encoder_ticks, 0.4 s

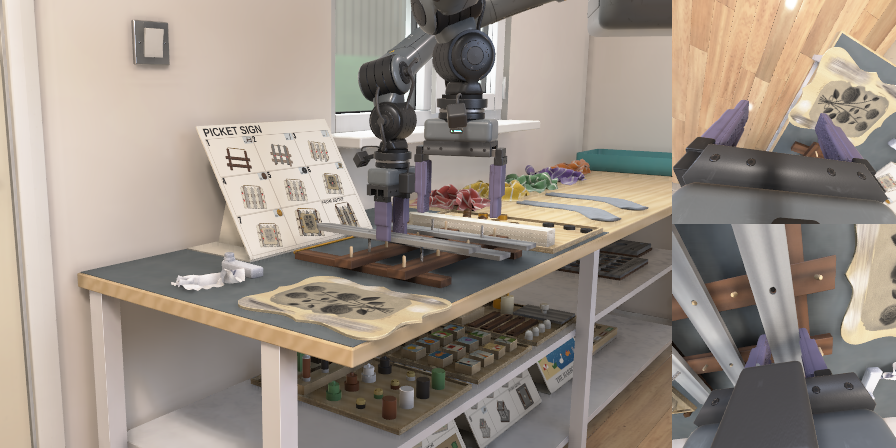R joints 71 5 -108 78 -67 -14 8, 424 5 78, -1 0 -100, 43 90 0, 42. L joints 93 68 -125 135 -65 -21 52, 278 305 182, 0 0 -100, 98 -18 0, 94. Torso joints 593. Base. Camera 195 1369 354, 24 -95 -19, -97 -24 0
2861,2110,824,2930,1286,1894,2137,42,3111,2823,628,3580,1303,1814,2634,94,593,0,0,2048

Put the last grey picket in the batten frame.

2852,2107,818,2917,1296,1891,2127,30,3111,2823,628,3580,1303,1814,2634,94,593,0,0,2048
